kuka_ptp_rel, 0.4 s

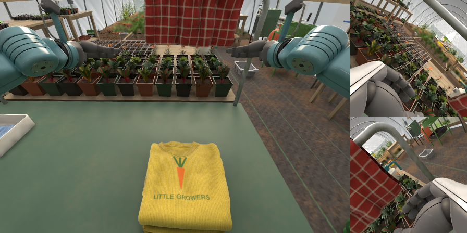R joints 95 50 -63 101 45 -53 138, 707 -189 305, 59 77 -22, 73 -63 -26, 30, tips 15 24 124, 21 69 126, 4 69 125. L joints 98 52 -67 103 44 -52 141, 702 199 305, 62 -76 -22, -71 -65 26, 30, tips 15 -24 125, 21 -69 125, 4 -70 125. Torso joints 189. Base. Head 0 40. Camera 206 0 451, 77 0 -64, 0 -100 0

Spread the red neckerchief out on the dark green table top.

R: PTP_REL {A1 -0.01, A2 -0.09, A3 -0.03, A4 -0.09, A5 -0.01, A6 -0.01, A7 -0.02}
R: GRIP(30.0)
L: PTP_REL {A1 -0.04, A2 -0.05, A3 -0.03, A4 -0.20, A5 0.05, A6 0.14, A7 -0.10}
L: GRIP(30.3)
SET_base({forward 4.7, left -34.5, turn_left 0.06})
